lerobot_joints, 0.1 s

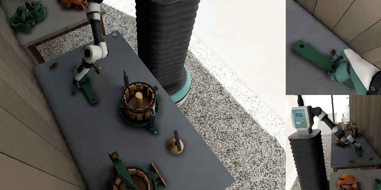R joints -27 44 80 2 -54 99, 216 -616 20, 0 0 -100, 17 -98 0, 28, tips 15 26 124, 23 69 125, 6 69 124, -10 40 62, -21 39 56. Torso joints 459. Base. Camera 976 -535 1104, -45 17 -87, 36 93 -1
{"j1.pos": -26.7, "j2.pos": 43.7, "j3.pos": 80.4, "j4.pos": 1.7, "j5.pos": -53.7, "j6.pos": 99.2, "grip.pos": 29, "thumb_x.pos": 15.0, "thumb_y.pos": 26.3, "thumb_z.pos": 123.6, "index_x.pos": 23.5, "index_y.pos": 69.2, "index_z.pos": 124.8, "middle_x.pos": 6.0, "middle_y.pos": 69.3, "middle_z.pos": 124.4, "ring_x.pos": -9.5, "ring_y.pos": 39.8, "ring_z.pos": 62.0, "little_x.pos": -20.8, "little_y.pos": 39.3, "little_z.pos": 56.3, "t1.pos": 458.8, "forward.pos": 0.0, "left.pos": 0.0, "turn_left.pos": 0.0}

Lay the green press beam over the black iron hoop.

{"j1.pos": -27.9, "j2.pos": 44.8, "j3.pos": 82.1, "j4.pos": 2.5, "j5.pos": -54.5, "j6.pos": 100.0, "grip.pos": 14, "thumb_x.pos": 18.2, "thumb_y.pos": 58.9, "thumb_z.pos": 110.6, "index_x.pos": 21.6, "index_y.pos": 51.4, "index_z.pos": 120.0, "middle_x.pos": 5.2, "middle_y.pos": 52.6, "middle_z.pos": 118.6, "ring_x.pos": -9.5, "ring_y.pos": 39.8, "ring_z.pos": 59.0, "little_x.pos": -20.3, "little_y.pos": 40.0, "little_z.pos": 54.5, "t1.pos": 458.8, "forward.pos": -0.2, "left.pos": -0.2, "turn_left.pos": 0.0}
